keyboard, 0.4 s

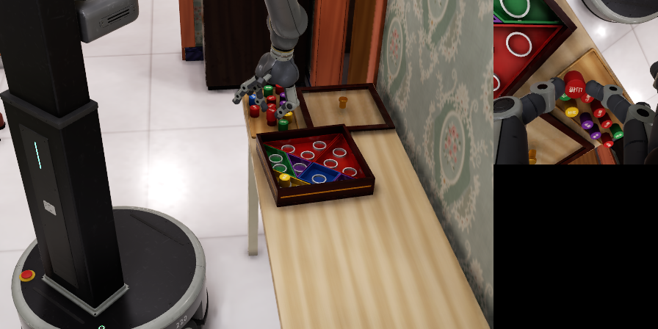R 70 1028 1624, -12 99 9, -81 -14 56, 24, tips 0 -25 175, 30 97 175, 0 22 177, -30 95 176. Base. Camera 1814, 0 60 80, 100 0 0

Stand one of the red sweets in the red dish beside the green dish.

> d40 f2 s64 q19 x15 index 0 -2 1
